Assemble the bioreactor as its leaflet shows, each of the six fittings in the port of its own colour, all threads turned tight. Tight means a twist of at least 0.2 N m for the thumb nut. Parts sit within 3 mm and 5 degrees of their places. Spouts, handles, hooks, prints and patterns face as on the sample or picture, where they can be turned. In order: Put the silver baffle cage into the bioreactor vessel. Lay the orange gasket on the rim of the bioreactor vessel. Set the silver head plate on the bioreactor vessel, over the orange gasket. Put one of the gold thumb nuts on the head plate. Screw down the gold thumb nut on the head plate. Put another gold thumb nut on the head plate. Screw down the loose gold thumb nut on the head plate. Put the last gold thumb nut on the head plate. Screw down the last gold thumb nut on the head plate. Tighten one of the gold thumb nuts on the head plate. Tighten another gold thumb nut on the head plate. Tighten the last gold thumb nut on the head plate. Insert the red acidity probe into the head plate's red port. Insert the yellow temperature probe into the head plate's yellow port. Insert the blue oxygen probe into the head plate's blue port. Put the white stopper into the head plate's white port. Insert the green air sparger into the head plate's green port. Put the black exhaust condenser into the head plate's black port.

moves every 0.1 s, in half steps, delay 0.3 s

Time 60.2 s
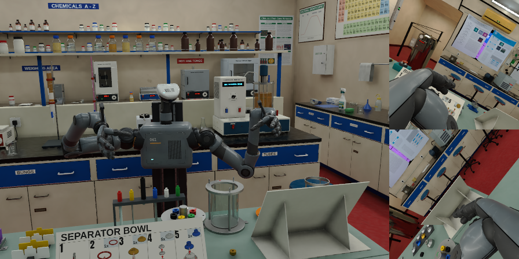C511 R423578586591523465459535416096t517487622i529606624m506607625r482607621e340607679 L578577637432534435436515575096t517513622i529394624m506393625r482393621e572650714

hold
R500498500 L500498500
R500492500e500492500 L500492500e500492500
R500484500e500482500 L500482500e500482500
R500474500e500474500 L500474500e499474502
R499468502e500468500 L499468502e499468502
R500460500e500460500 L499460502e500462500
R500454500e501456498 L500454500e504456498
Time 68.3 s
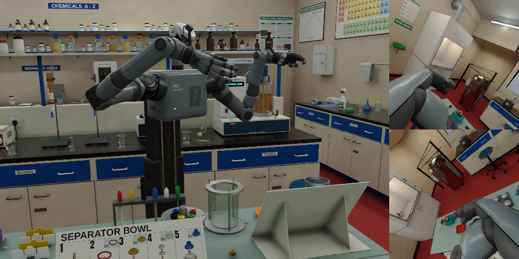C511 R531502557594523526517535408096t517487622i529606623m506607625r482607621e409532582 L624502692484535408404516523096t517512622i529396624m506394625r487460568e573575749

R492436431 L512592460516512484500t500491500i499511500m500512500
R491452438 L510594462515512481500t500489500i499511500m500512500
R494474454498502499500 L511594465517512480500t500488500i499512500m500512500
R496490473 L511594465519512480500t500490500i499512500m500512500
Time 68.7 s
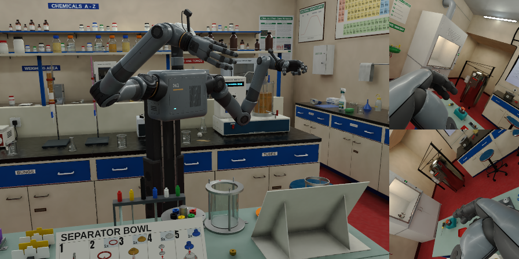C511 R529488546593524527518535408096t517487622i529606623m506607625r482607621e418526578 L627518684482545412408523531065t517495624i527414625m506413625r487460567e566583747

R498496490 L511594465519514480500t500491500i499511500m500512500
L511594465519514480500t500490500i499506500m500505500
L509594464519514480500t500497500i500502500m500501500
L508596465519514477500t500492498i500506498m500505498r500500498
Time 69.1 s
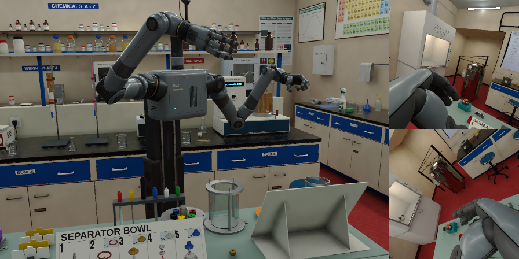C511 R528483538594523526517535408096t517487622i529606623m506607625r482607621e421525577 L629539676482558421415532543038t517483624i526429625m506428625r487460567e559587746

L510596466519514477500t500498500i500501500m500502500r500500499
L508594465521514478500t500496499i500502499m500502499
L508594465521514478500t501488498i500505499m500504499r500500498
L510594466519514477500t500499500i500499500m500501500r500500501
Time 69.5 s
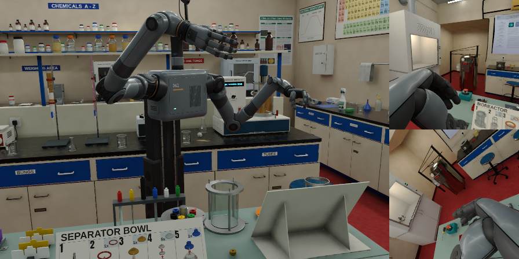C511 R528483538594523526517535408096t517487622i529606623m506607625r482607621e421525577 L631560669484571431426538556023t517474623i525436624m506434624r487460566e555590746

L510596466519514477500t500494499i500502500m500503500r500500499
L508596465519512480500t499505501i500496501m500497501r500500502
L507594467519512480500r500500501
L507596467518512478500
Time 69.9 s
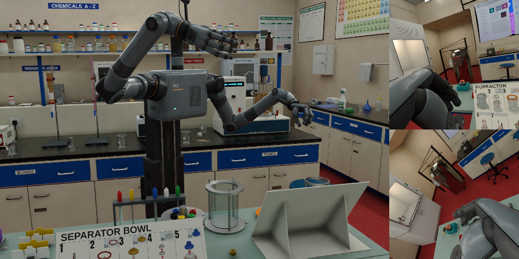C511 R528483538594523526517535408096t517487622i529606623m506607625r482607621e420525577 L634581662491582444440540569015t517469622i525437624m506436624r487460566e554591745

L507598467517512480500e499508479
L507598469515512481500e501510477
L507596469514510483500e503508477
L506596471514510486500e503506477
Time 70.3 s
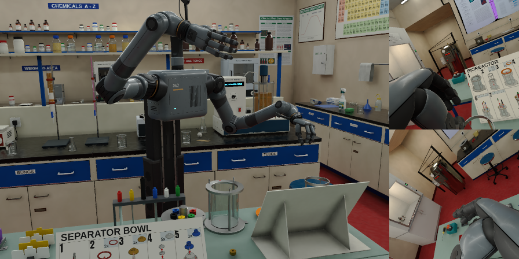C511 R528483538594523526517535408096t517487622i529606623m506607625r482607621e420525577 L636603655499590456453538579021t517472623i525434624m506434624r487460567e554592742

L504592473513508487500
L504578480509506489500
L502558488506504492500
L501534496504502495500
